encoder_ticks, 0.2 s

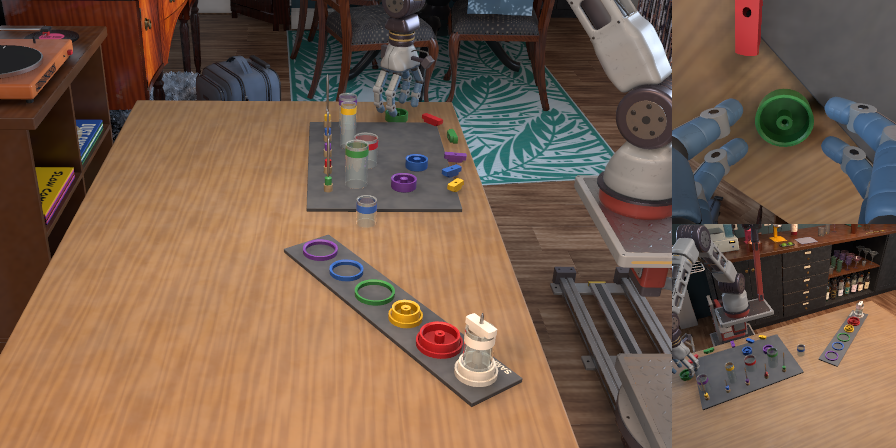R joints 36 34 94 0 51 -85, 783 -349 41, 1 -1 -100, 65 76 0, 65, tips 19 -40 147, 18 41 146, -18 41 146, -18 -40 147. Torso joints 344. Base. Camera 943 1577 772, -1 -88 -48, -100 0 1
2458,2437,3119,2047,2631,1077,65,19,-40,147,18,41,146,-18,41,146,-18,-40,147,344,0,0,2048

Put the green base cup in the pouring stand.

2457,2443,3119,2047,2624,1084,57,19,-35,147,18,36,146,-18,36,146,-18,-35,147,344,0,0,2048
